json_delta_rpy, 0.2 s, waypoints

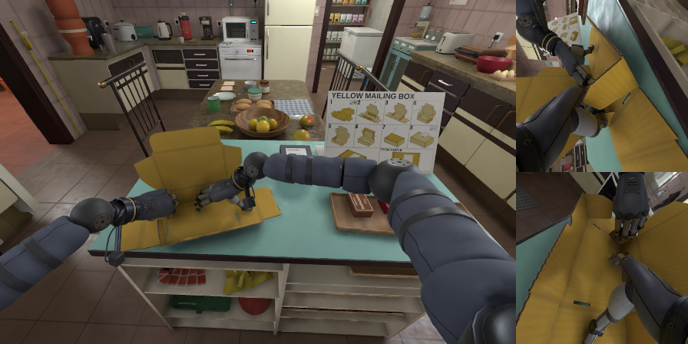R 587 -68 -2, 12 -3 -99, 32 95 1, 96, tips 14 -35 106, 20 128 107, 4 130 108, -13 131 104, -30 124 84. L 619 101 29, 65 -1 -76, -1 100 -2, 0, tips 12 -41 123, 18 -53 125, 4 -53 123, -12 -54 120, -29 -50 109. Base. Head -19 40. Camera 123 -27 536, 73 -25 -64, -32 -95 0

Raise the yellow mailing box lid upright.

{"right": {"position": {"x": -1.8, "y": -6.3, "z": 18.1}, "rotation": {"roll": -1.2, "pitch": 1.4, "yaw": -0.9}, "thumb": {"thumb_x": 5.1, "thumb_y": 4.7, "thumb_z": 3.2}, "index": {"index_x": -0.2, "index_y": -0.9, "index_z": 0.5}, "middle": {"middle_x": 1.3, "middle_y": -17.1, "middle_z": 7.7}, "ring": {"ring_x": 0.0, "ring_y": 0.0, "ring_z": -0.1}, "little": {"little_x": -0.1, "little_y": 0.4, "little_z": -0.7}}, "left": {"position": {"x": 3.4, "y": 3.3, "z": -19.5}, "rotation": {"roll": 0.6, "pitch": 2.8, "yaw": 0.4}, "thumb": {"thumb_x": 6.3, "thumb_y": -27.5, "thumb_z": -13.8}, "index": {"index_x": 1.3, "index_y": 15.1, "index_z": -6.9}, "middle": {"middle_x": 1.1, "middle_y": 6.0, "middle_z": -1.8}, "ring": {"ring_x": 0.1, "ring_y": 1.1, "ring_z": -0.2}, "little": {"little_x": 1.3, "little_y": -0.5, "little_z": 0.3}}}
